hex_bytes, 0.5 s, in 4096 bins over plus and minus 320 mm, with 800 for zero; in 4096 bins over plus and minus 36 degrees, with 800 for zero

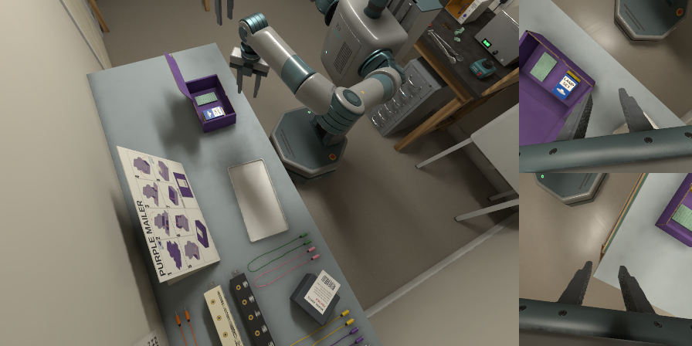R -72 748 1032, 0 100 0, -70 0 -71, 50. L 36 747 642, 0 100 0, 97 0 -25, 50. Base. Camera 960, 10 92 38, 99 -11 0

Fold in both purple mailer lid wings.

7D8B4F8027F57FA6D49C356B70F80C81B8275809BC8018007FE
